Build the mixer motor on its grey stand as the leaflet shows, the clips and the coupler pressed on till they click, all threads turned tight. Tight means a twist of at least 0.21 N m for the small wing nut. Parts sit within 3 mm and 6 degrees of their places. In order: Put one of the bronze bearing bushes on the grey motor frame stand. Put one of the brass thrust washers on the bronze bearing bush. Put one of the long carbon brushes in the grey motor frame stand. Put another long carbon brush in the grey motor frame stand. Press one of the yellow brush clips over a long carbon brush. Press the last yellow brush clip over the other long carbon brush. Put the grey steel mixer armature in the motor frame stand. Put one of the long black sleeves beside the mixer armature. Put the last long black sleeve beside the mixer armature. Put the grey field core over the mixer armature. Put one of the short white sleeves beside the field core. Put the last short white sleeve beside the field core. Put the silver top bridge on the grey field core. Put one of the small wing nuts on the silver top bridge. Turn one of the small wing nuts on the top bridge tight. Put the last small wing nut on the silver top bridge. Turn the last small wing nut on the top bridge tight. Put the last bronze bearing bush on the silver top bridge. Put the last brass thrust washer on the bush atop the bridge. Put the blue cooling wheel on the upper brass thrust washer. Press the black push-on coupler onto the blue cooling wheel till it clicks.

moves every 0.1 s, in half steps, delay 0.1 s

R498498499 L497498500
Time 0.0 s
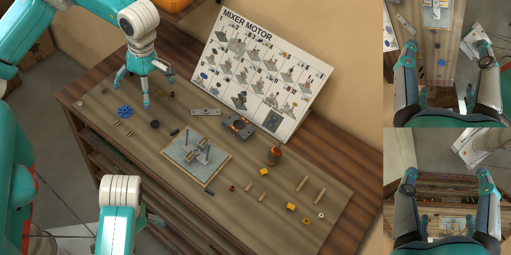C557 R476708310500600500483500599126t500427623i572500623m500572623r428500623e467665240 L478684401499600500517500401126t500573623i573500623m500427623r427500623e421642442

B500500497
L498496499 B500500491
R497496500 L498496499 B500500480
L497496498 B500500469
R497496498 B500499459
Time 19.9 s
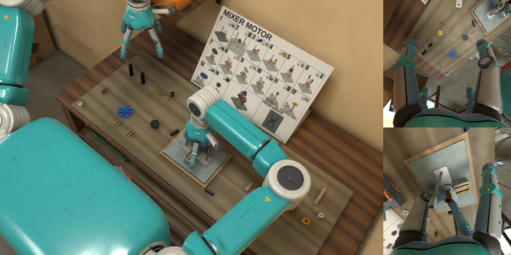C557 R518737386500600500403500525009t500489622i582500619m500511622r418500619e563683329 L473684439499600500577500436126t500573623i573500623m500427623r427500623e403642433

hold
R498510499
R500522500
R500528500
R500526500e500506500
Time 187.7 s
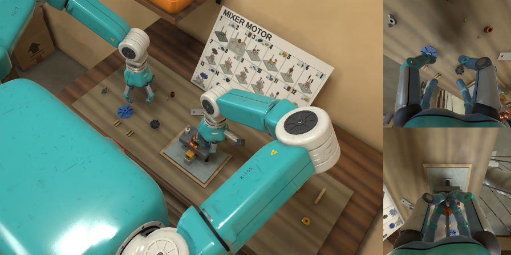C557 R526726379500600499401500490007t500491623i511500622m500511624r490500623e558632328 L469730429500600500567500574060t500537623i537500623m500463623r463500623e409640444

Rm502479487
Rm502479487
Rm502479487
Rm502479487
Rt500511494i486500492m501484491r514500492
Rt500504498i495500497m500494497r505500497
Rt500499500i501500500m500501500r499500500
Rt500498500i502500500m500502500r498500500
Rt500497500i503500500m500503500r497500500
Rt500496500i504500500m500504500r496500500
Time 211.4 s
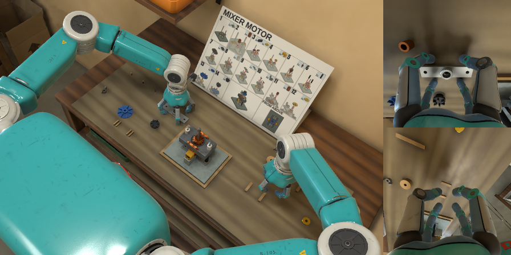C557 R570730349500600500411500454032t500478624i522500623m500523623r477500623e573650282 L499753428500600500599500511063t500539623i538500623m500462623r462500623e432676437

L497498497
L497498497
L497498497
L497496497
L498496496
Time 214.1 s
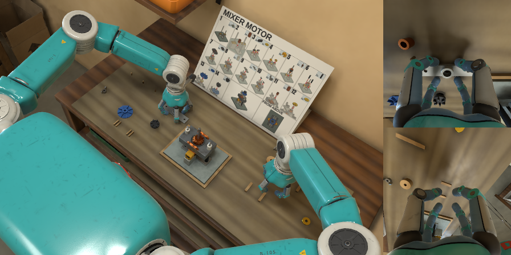C557 R570730349500600500411500454032t500478624i522500623m500523623r477500623e573650282 L498753428500600500599500511043t500528623i529500623m500471623r472500623e431676438

Lt500495500i495500500m500505500r505500500
Lt500500499i498500500m500505500r501500500
Lt500496498i495500498m500505498r506500498
Lt500489495i485500494m500514494r516500493
Lt500483493i477500489m500522489r524500488
Lt500490497i485500494m500514494r515500494
Lt500490496i484500493m500515493r515500493
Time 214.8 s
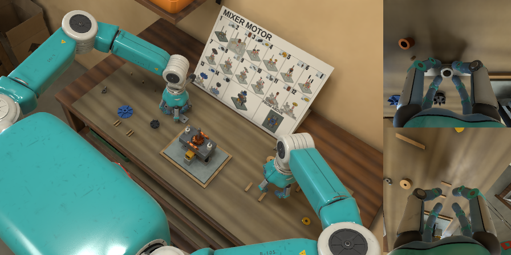C557 R569730349500600500411500454032t500478624i522500623m500523623r477500623e573650282 L498753428500600500599500511031t500522622i524500622m500477622r477500622e431675438

L500496500i483500493m500516493r517500493
L498478499t500489495i482500492m500518492r518500492
L501452493t500488494i480500491m500519491r519500491
L509430476t500489495i483500492m500516492r517500492e504458493
L516418459e515448484
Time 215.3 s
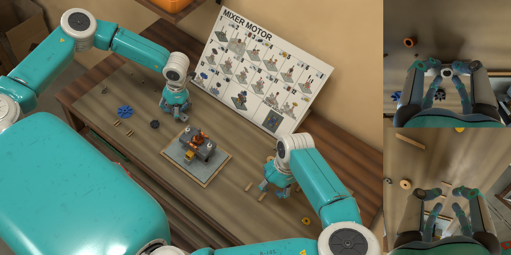C557 R570730349500600500411500454032t500478624i522500623m500523623r477500623e573650282 L499749428500600500599500511031t500521622i524500623m500477622r477500623e430673438

L521416450e519448480
L522420445e523458478
L521422442
L523418441
L523420441
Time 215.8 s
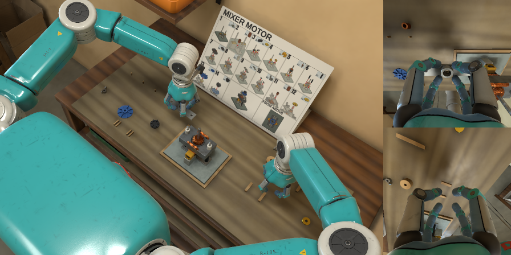C557 R570730349500600500411500454032t500478624i522500623m500523623r477500623e573649282 L504728415500600500599500511031t500521622i524500623m500477622r477500623e435660432

L524422442502502501500
L524426439
L526432433
L531452424
L532478420
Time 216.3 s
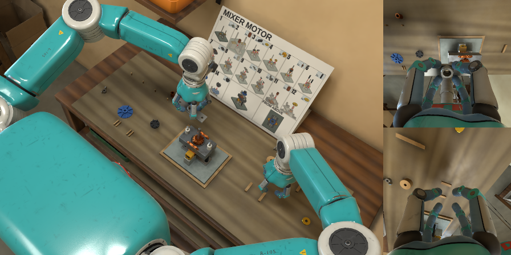C557 R570730349500600500411500454032t500478624i522500623m500523623r477500623e573649282 L511708399500600500600500510031t500521622i524500623m500477622r477500623e443650422

L524504439
L513520469
L502516491
L500506497498500499500
hold
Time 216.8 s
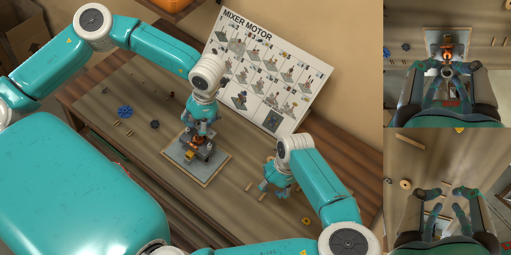C557 R570730349500600500411500454032t500478624i522500623m500523623r477500623e573649282 L517709387500600501599500510031t500521622i524500623m500477622r477500623e451651415

L498496499
hold
hold
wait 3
L500504500
L500508500500502500500
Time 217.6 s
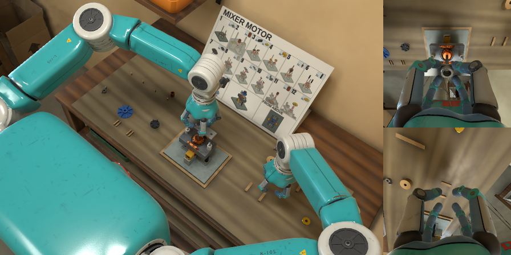C557 R570730349500600500411500454032t500478624i522500623m500523623r477500623e573649282 L517709387500600500600500510031t500521622i524500623m500477622r477500623e451651415

L500508500
L498506499
L498508499
L500506497
L500502497
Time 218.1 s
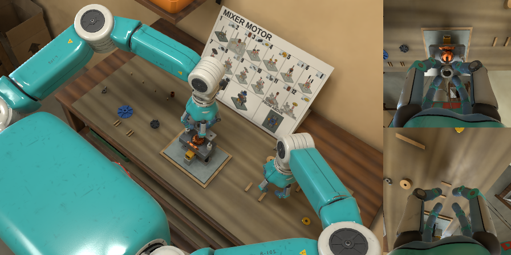C557 R570730349500600500411500454032t500478624i522500623m500523623r477500623e573649282 L517712387500600500600500509031t500521622i524500623m500477622r477500623e451652416

L498500499
hold
hold
hold
L500506497
L498516499
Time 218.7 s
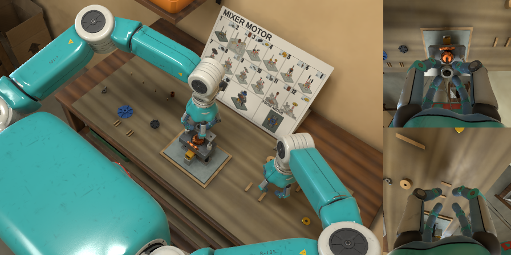C557 R570730349500600500411500454032t500478624i522500623m500523623r477500623e573649282 L517712387500600500600500509031t500521622i524500623m500477622r477500623e451653416

L498524499
L498522499
hold
L498502499
hold
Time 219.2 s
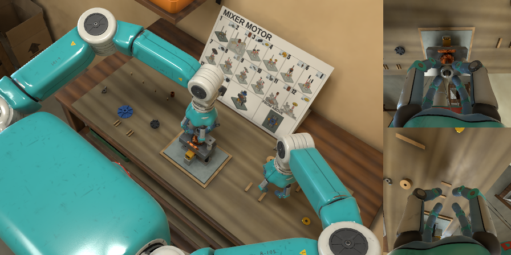C557 R570730349500600500411500454032t500478624i522500623m500523623r477500623e573649282 L517718387500600500600500509031t500521622i524500623m500477622r477500623e452655416

hold
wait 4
L500500500500498497500
L500502500
L498506499
L500508497
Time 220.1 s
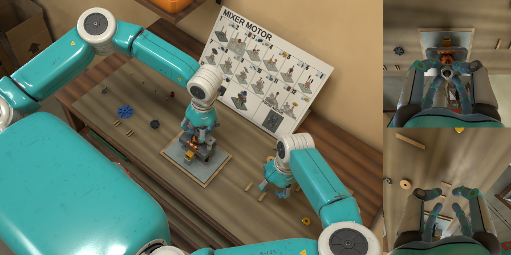C557 R570730349500600500411500454032t500478624i522500623m500523623r477500623e573649282 L517718387501600500599499510031t500521622i524500623m500477622r477500623e451655417

L500508497
L498504499
Lt500488494i480500491m500519491r519500491
Lt500489495i483500492m500516493r517500492
Li482500492m500518492r518500492
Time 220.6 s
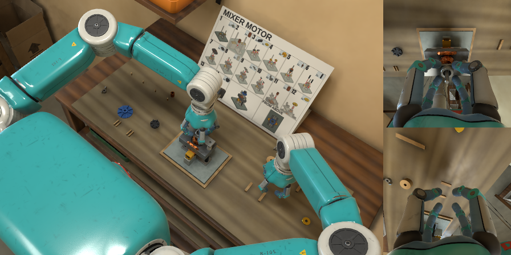C557 R570730349500600500411500454032t500478624i522500623m500523623r477500623e573649282 L517721387501600500599499510031t500521622i524500622m500477622r477500623e452657417

Lt500486493i478500489m500521489r522500489
L498504499t500489495i483500492m500516492r517500492
L498512499t500488494i480500491m500519491r519500491
L498512499t500489495i483500492m500516492r517500492
L500506500
L500502500i482500492m500518492r518500492
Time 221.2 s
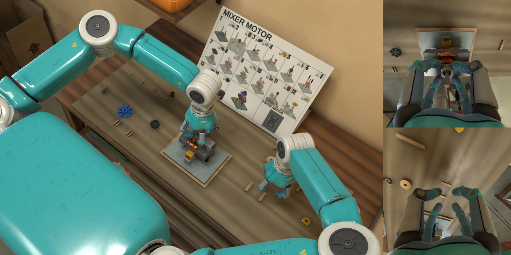C557 R570730349500600500411500454032t500478624i522500623m500523623r477500623e573649282 L517723387501600500600499510031t500521622i524500623m500477622r477500623e452658417

Lt500487494i479500490m500520490r521500490
Lt500485493i477500488m500522489r523500488
Lt500484492i476500487m500524488r524500487
Li476500488m500523488
Lt500490495i483500492m500516492r517500492
Lt500502499i497500498m500502498r502500498
Lt500510501i508500501m500491501r491500501
Lt500512501i510500501m500489501r489500501
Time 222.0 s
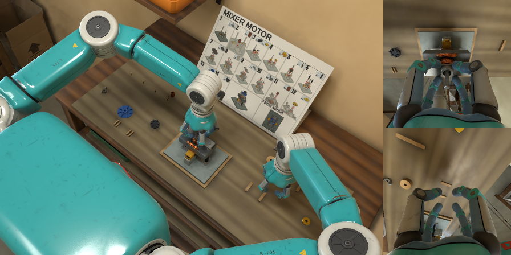C557 R569730349500600500411500454032t500478624i522500623m500523623r477500623e573649282 L517723387501600500599499510032t500522622i524500622m500477622r477500622e452658417

L498498499i510500501m500489501r489500501
Li505500500m500495500r495500500
Lt500501500m500499500
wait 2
L498492499
L498472499
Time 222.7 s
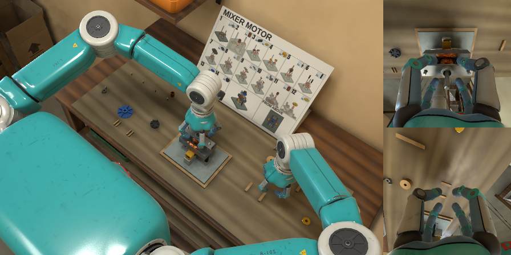C557 R570730349500600500411500454032t500478624i522500623m500523623r477500623e573649282 L517723387501600500600499510052t500533623i533500623m500467623r467500623e452658417

L493454502
L465464523502498501500
L438488545502496501500
L422512560502492501500
L418524562500492500500
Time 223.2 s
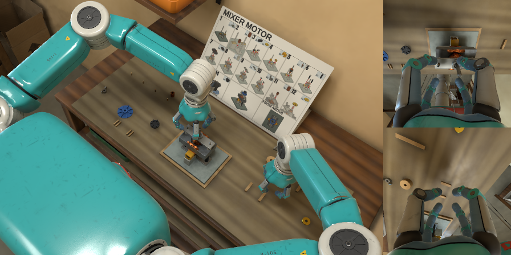C557 R570730349500600500411500454032t500478624i522500623m500523623r477500623e573649282 L510717392501600501599499511052t500533623i533500623m500467623r467500623e445654422

L416528561500494500500e419502555
L416528561499494502500e421502546
L418528562500494500500
L418530562500494500500
L418530562502492501500
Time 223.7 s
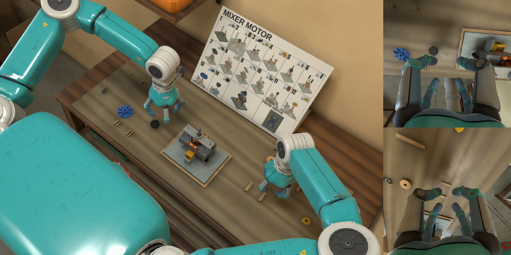C557 R570730349500600500411500454032t500478624i522500623m500523623r477500623e573649282 L488725409501600500598499518052t500533623i533500623m500467623r467500623e423654437

L418528562502492501500
L418528562500494500500
L418528562500494500500
L418530562500494500500e411512507
L419528561500494500500e418506500
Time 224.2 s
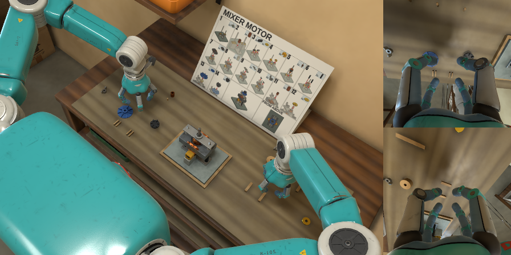C557 R569730349500600500411500454032t500478624i522500623m500523623r477500623e573649282 L466734426501600500597499524052t500533623i533500623m500467623r467500623e399659443

L418528559500492500500
L418528562502492501500
L418530562502494501500
L421528559500494500500
L436520546500494500500
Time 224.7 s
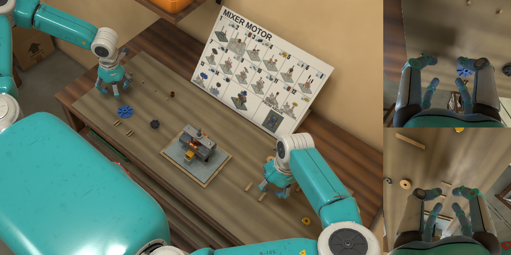C557 R569730349500600500411500454032t500478624i522500623m500523623r477500623e573650282 L444742442500600501595499530052t500533623i533500623m500467623r467500623e377662442

L455514533
L478506518
hold
hold
hold
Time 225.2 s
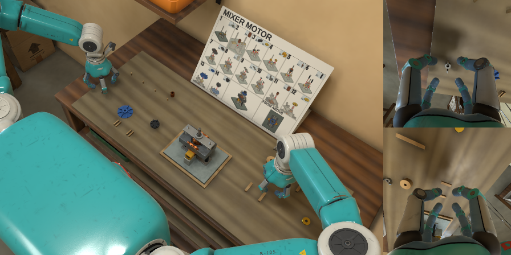C557 R570730349500600500411500454032t500478624i522500623m500523623r477500623e573650282 L434746450500600500595500533052t500533623i533500623m500467623r467500623e368663440

Lt500492500i492500500m500508500r508500500
Lt500498500i497500500m500503500r503500500
Lt500492498i488500497m500512497r512500497
Lt500496500i495500500m500504500r505500500
Lm500504501
Lt500498501i498500501m500501501r502500501
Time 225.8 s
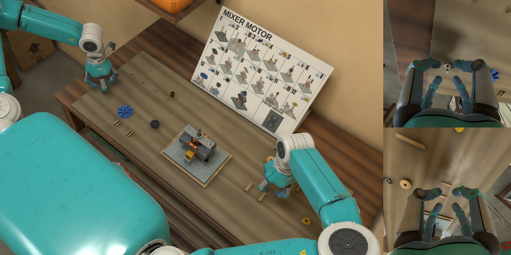C557 R569730349500600500411500454032t500478624i522500623m500523623r477500623e573650282 L434746450500600501595500533036t500525622i524500622m500476622r476500622e368663440

Lt500498499i496500499m500503499r504500499
Lt500490496i486500494m500514494r514500494
Lt500497499i496500499m500504499r504500499
Lt500493498i490500496m500511496r510500496
Lt500503502i503500502m500498502r497500502
Lt500504502i507500503m500493503r493500503
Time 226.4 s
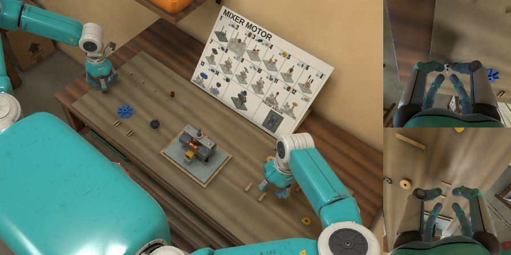C557 R569730349500600500411500454032t500478624i522500623m500523623r477500623e573650282 L434746450500600501595500533021t500519621i516500620m500484620r484500620e368663440

hold
Lm500494502
hold
L498506496500504500500
L496520492500510500500
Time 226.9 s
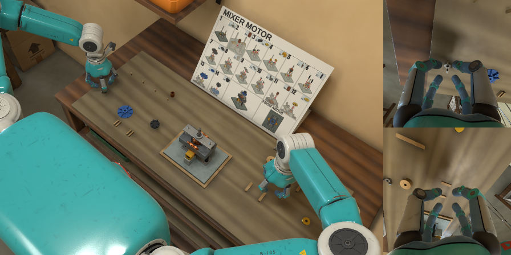C557 R569730349500600500411500454032t500478624i522500623m500523623r477500623e573650282 L434746450500600501595500533031t500523623i522500623m500478623r478500623e368663440

L496530492500512500500
L497534495500508500500
L500528497500504500500
hold
L498500499
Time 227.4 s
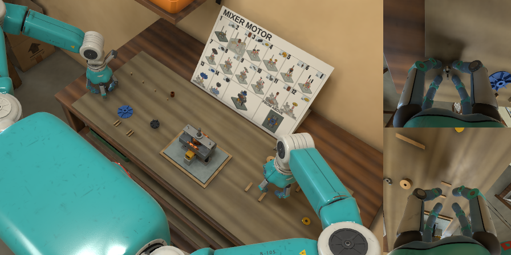C557 R569730349500600500411500454032t500478624i522500623m500523623r477500623e573650282 L434753449500600500597500526031t500523623i523500623m500478623r478500623e370667441

hold
hold
L498498499
L498496499
Lm500499501
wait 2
L498496499t500496500i496500500m500505500r505500500
hold
Lt500496500i495500500m500506499
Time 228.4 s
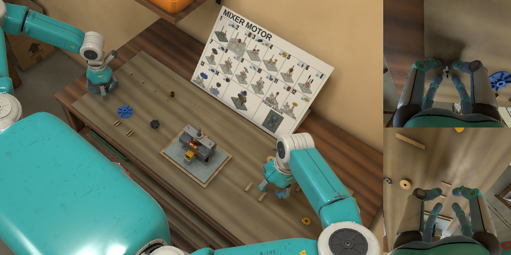C557 R569730349500600500411500454032t500478624i522500623m500523623r477500623e573650282 L434753449500600500597500525031t500522623i522500623m500478623r478500623e370667441

Lt500496500i495500500m500506500r505500500
Lt500496500i495500500m500505500r505500500
Lt500496500i495500500m500505500r505500500
Lt500496500i495500500m500506500r505500500
Lt500496500i495500500m500505500r505500500
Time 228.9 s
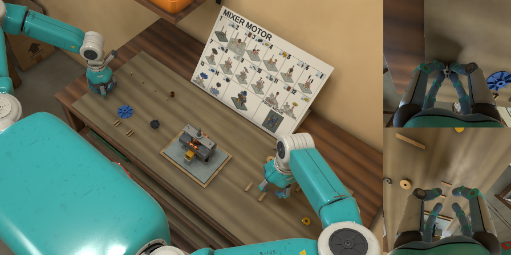C557 R569730349500600500411500454032t500478624i522500623m500523623r477500623e573650282 L434753449500600500597500526016t500515623i515500623m500486623r485500623e370667441

Lt500496500i495500500m500506500r505500500
Lt500498499i496500498m500504498r504500498
Lt500493496i489500494m500512493r511500494
Lt500488493i482500489m500519488r518500489
L500498500t500487492i480500487m500520487r519500487
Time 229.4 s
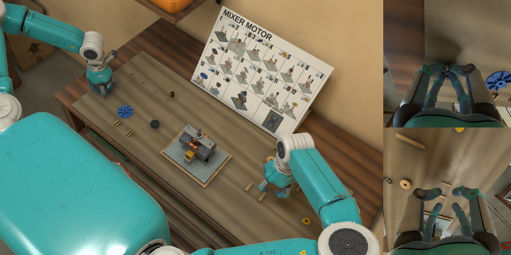C557 R569730349500600500411500454032t500478624i522500623m500523623r477500623e573650282 L434753449500600500597500526010t500513623i512500623m500490623r489500623e370666441

Lr518500489
Lm500517489r516500490
Lt500489494i483500490m500514492r512500493
Lt500491495i486500492m500511494r509500495
L500484497i485501492
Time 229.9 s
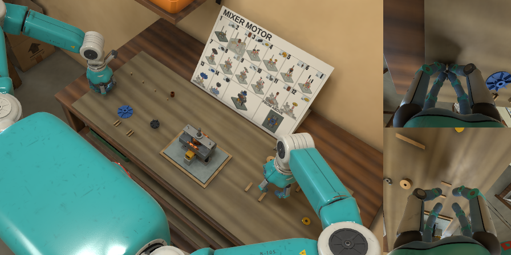C557 R569730349500600500411500454032t500478624i522500623m500523623r477500623e573650282 L434753449500600500597500526009t500513623i513500623m500491622r491500622e370667441

L501460496500498500500i485501492m501511494r510501495e495476493
L520446482500484500500i485501492m501511494r510501495
L553446458500462500500
L575454443500446500500
L585458438499440502500
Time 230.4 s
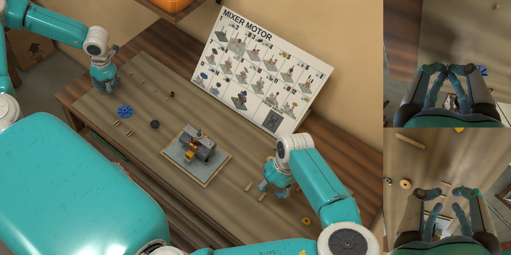C557 R569730349500600500411500454032t500478624i522500623m500523623r477500623e573650282 L441743443500600501590500543009t500513623i513500623m500491623r490500622e373662441

L584462435497440500500t500490495i484501491m501512493r511501494
L583462436498440499500t500489494i482501490m501514492r513501493
L582462435500440500500t500490495i484501491m501512493r511501494e592476498
L583462433500440500500t500489494i482501489m501514492r513502493e596472490
L584462435500440500500t500490495i484502491m502512493r511502494
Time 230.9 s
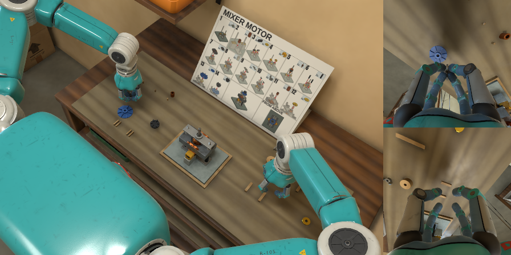C557 R569730349500600500411500454032t500478624i522500623m500523623r477500623e573650282 L464733426499600500554500584009t500513623i513500623m500491623r490500622e395658443

L583462436498440499500t500489494i482502489m502514492r513502493
L582462435498440499500t500488493i481502489m502515491r513502492
L583460433500438500500i481502488m502515491r513502492
L583462436500440500500i481502488m502515491r513502492
L583462436498440499500i481502489m502515492r513502493
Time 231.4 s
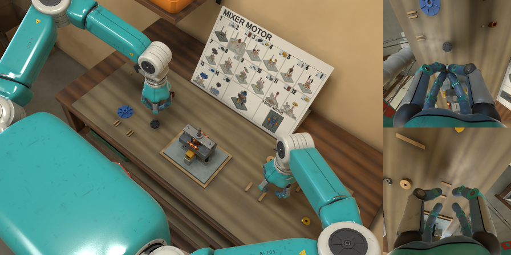C557 R570730349500600500411500454032t500478624i522500623m500523623r477500623e573650282 L487724409499600500501500600009t500513622i512500623m500491623r490500622e420652437

L580462437498440499500i481502489m502515491r513502493
L582462435500440500500i481502488m502515491r513502493
L568476445500450500500i481502488m502515491r513502492
L542500467501468498500i481502488m502515491r513502492
L519512487501484498500i481502488m502514491r513502493
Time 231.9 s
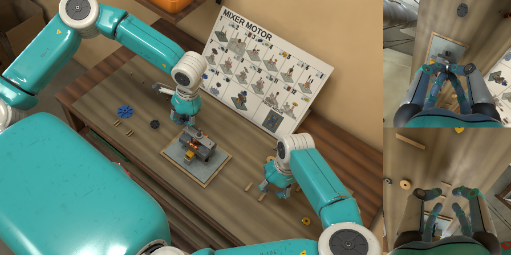C557 R570730349500600500411500454032t500478624i522500623m500523623r477500623e573650282 L508716394499600500453500588009t500513622i512500623m500491623r490500622e441647422

Li481502488m503514491r512502493
Li481502488m503514491r512503493
Lt501488493i481502488m503514492r512503493
Li481503488m503514492r512503493
Li481503488m503514492r512503493
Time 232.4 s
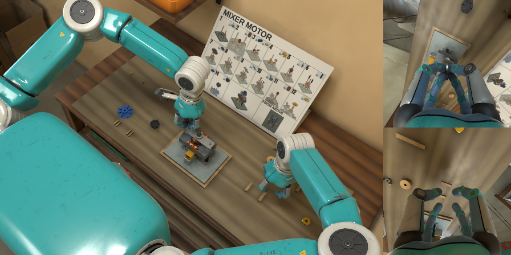C557 R569730349500600500411500454032t500478624i522500623m500523623r477500623e573650282 L509718393500600500449500586009t500513622i512500623m500491622r490500622e444648420

L500498497i481503488m503514492r512503493
Lt501488493i481503488m503514492r512503493
Lt501488493i481503488m503514492r512503493
Lt501488493i481503488m503514492r512503493
Lt501488493i481503488m503514492r512503493
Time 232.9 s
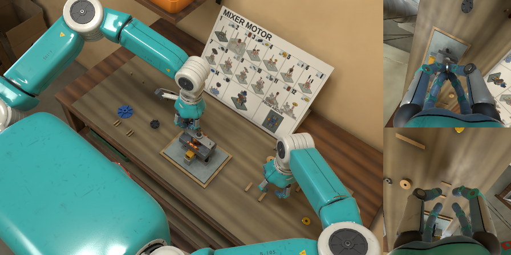C557 R570730349500600500411500454032t500478624i522500623m500523623r477500623e573650282 L509718393500600500449500586009t500513622i512500623m500491622r490500622e444648420

Lt501488493i481503488m503513492r511503494
L498498499t501488493i481503488m503513492r511503494
L498502499t501488493i481503488m503513492r511503494
L498504499t501488493i481503488m503513493r511503494
L498506499t501488493i481503488m503513493r511503494
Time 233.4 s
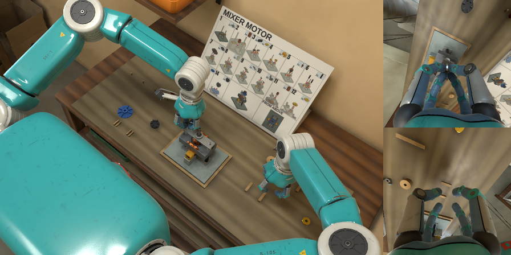C557 R570730349500600500411500454032t500478624i522500623m500523623r477500623e573650282 L509719393500600500449500586009t500513622i512500623m500491622r490500622e444648420

L498506499t501488493i481503488m503513493r511503494
L498508499t501487493i481503488m503513492r511503494
L498508499t501488493i481503488m503513492r511503494
Lt501488493i481503488m503513492r511503494
Lt501488493i481503488m504513493r511503494
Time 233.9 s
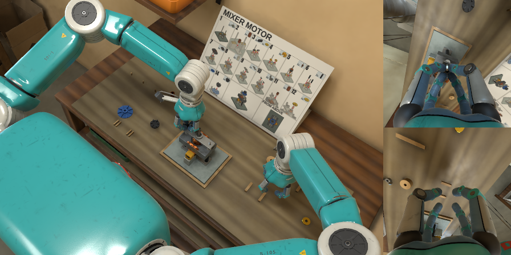C557 R570730349500600500411500454032t500478624i522500623m500523623r477500623e573650282 L509721393500600500449500586009t500513622i512500623m500491622r490500622e445649421

Lt501487493i481503488m504513493r511503494
Lt501488493i481503488m504513493r511503494
L498498499t501488493i481503488m504513493r511504494
L498502499t501487493i480503488m504513493r512504494
L498504499t501487493i480503488m504514493r512504494
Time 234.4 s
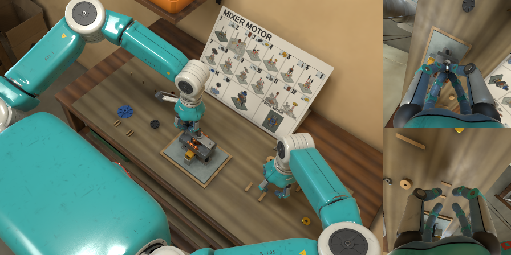C557 R570730349500600500411500454032t500478624i522500623m500523623r477500623e573650282 L509721393500600500449500586009t500513622i512500622m500490622r490500622e445649421

Li480503487m504514492r512504493
Lt501487493i479503487m504515492r513504493
Lt501486492i479503486m504515491r513504492
Lt501486492i480503487m504515491r513504492
L496500502495522493500t501484490i476503484m504517490r516504491
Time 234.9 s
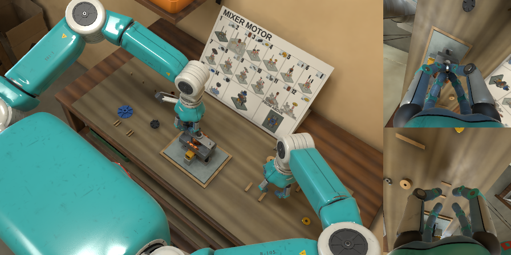C557 R570730349500600500411500454032t500478624i522500623m500523623r477500623e573650282 L509722393500600500449500586009t500513622i512500622m500490623r490500622e445650421

L492500504490564481500t501483490i476504484m504517489r516504491
L491498505488592470500t501484490i477504485m504518489r516504490
L492500506491602464500t501485491i477504485m504518489r517504490
L495498503499606466500t501486491i478503485m503521487r519503488e459534541
L497498503512610473500t501487492i479503486m503521487r520503488
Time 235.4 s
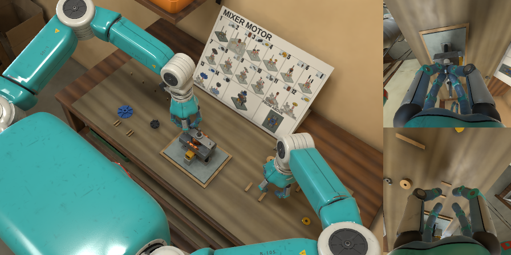C557 R569730349500600500411500454032t500478624i522500623m500523623r477500623e573650282 L508722394517597486516511598008t500511621i510500621m500489623r488500623e436656430

L499498502519612480500t501487492i480503487m503521487r521503487
L499498502522612479500t501487492i480503487m503521487r521503487
L500498500522610479500t501486491i481503487m503520487r522503486
L500498500524610481500t501486491i481503488m503520487r522503486
L498498499524610481500t501486491i481503488m503520487r522503486
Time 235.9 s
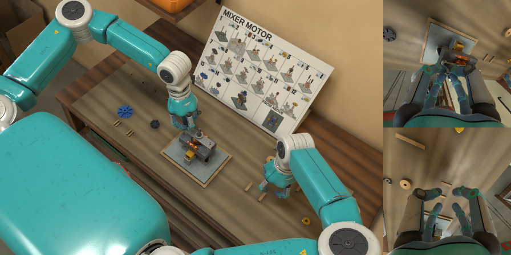C557 R569730349500600500411500454032t500478624i522500623m500523623r477500623e573649282 L508722394520597483592488537008t500511621i509500621m500489623r487500624e433662434

L498498499524612481500i481503488m503520488r522503486
L497498500524612481500t501487492i480503487m503520487r522503485e497508503
L497500500524610481500t500492496i481500488m500522486r523500485
L497500500524610481500
L497500500524612481500
